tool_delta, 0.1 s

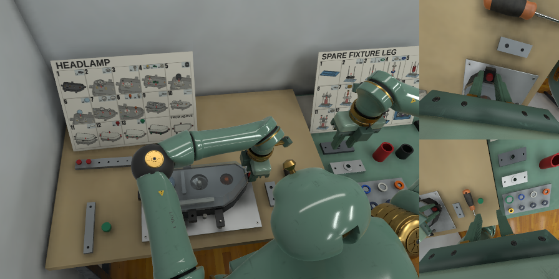R 392 694 481, 0 100 2, 99 0 14, 32. L 160 833 459, -1 100 1, 15 1 -99, 24. Base. Camera 902, 3 82 57, 100 -4 0

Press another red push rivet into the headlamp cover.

R500500500 L498500480 B500500500
